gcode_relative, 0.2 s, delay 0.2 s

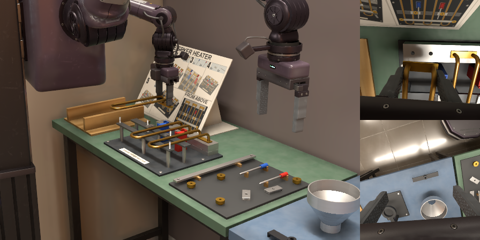R 356 -501 337, 0 0 -100, 0 100 0, 110. L 477 304 134, 0 1 -100, 12 -99 -1, 53. Base. Camera -305 -1364 702, 43 84 -33, 89 -45 0

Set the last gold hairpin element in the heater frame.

T1 G91 G1 X-0.1 Y0.4 Z0.2
T2 G91 G1 X0.1 Y0.0 Z-9.4 A-0.1 B0.0 C0.2 S42.7
